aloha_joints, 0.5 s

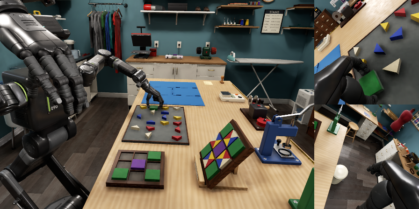R joints 126 45 -76 55 -99 97 -171, 555 -396 418, 0 0 -100, 100 0 0, 96, tips 15 -12 123, 21 106 124, 4 106 125, -13 107 122, -28 104 102. L joints 68 114 -82 122 66 -40 41, 315 528 28, 0 0 -100, -95 -31 0, 57, tips 16 -11 125, 24 -83 125, 6 -83 125, -10 -40 66, -21 -39 60. Torso joints 268. Camera 854 -631 540, -38 85 -36, 91 41 2
[1.184, 1.994, -1.432, 2.124, 1.157, -0.695, 0.708, 0.60, 0.016, -0.011, 0.125, 0.024, -0.083, 0.125, 0.006, -0.083, 0.125, -0.010, -0.040, 0.066, -0.021, -0.039, 0.060, 2.206, 0.780, -1.328, 0.954, -1.725, 1.696, -2.982, 1.00, 0.015, -0.012, 0.123, 0.021, 0.106, 0.124, 0.004, 0.106, 0.125, -0.013, 0.107, 0.122, -0.028, 0.104, 0.102, 0.268]

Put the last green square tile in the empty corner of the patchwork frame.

[1.183, 1.993, -1.435, 2.122, 1.154, -0.690, 0.709, 0.51, 0.015, -0.014, 0.125, 0.024, -0.078, 0.125, 0.006, -0.078, 0.125, -0.010, -0.040, 0.066, -0.022, -0.039, 0.059, 2.206, 0.780, -1.328, 0.955, -1.725, 1.696, -2.982, 1.00, 0.015, -0.012, 0.123, 0.021, 0.106, 0.124, 0.004, 0.106, 0.125, -0.013, 0.107, 0.122, -0.028, 0.104, 0.102, 0.268]
